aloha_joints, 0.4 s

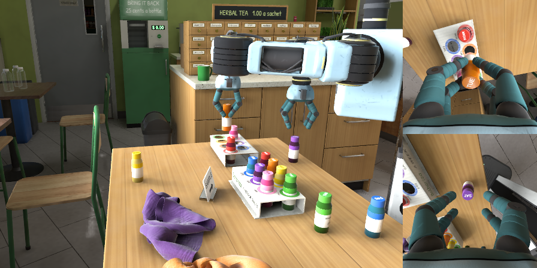R joints 88 22 -91 136 -92 90 88, 242 -23 136, 0 0 -100, -91 -42 0, 46, tips 19 -31 131, 19 31 131, -19 31 131, -19 -32 131. L joints 92 27 -89 97 -88 92 96, 464 63 166, 0 0 -100, 89 45 0, 6, tips 19 12 130, 19 -11 130, -19 -9 130, -19 12 130. Torso joints 659. Base. Camera -8 1095 436, 46 -84 -29, -87 -49 0
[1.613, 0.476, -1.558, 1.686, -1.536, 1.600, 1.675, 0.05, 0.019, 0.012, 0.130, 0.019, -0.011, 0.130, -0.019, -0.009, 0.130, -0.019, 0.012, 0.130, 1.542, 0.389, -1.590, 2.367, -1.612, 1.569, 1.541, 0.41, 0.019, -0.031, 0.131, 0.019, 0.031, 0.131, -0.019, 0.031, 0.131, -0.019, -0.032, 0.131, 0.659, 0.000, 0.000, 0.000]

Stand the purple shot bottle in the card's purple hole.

[1.486, 0.519, -1.554, 1.603, -1.492, 1.502, 1.541, 0.00, 0.018, 0.006, 0.128, 0.019, 0.000, 0.126, -0.019, 0.001, 0.125, -0.019, 0.001, 0.125, 1.464, 0.378, -1.722, 2.322, -1.775, 1.500, 1.521, 0.28, 0.019, -0.023, 0.131, 0.019, 0.024, 0.131, -0.019, 0.023, 0.131, -0.019, -0.023, 0.131, 0.659, 0.000, 0.000, 0.000]
